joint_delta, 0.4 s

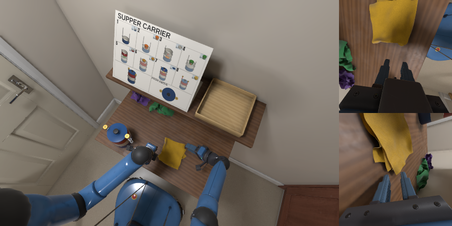R joints 6 22 43 59 -74 -20, 541 -76 34, 12 82 -56, 9 56 83, 27. L joints -25 -10 116 -6 -92 -66, 399 91 131, 26 -1 -97, -97 0 -26, 30. Torso joints 792. Base. Camera 293 -51 1037, 36 17 -92, 47 -88 2

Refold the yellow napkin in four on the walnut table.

R494512468507515484500 B500500500
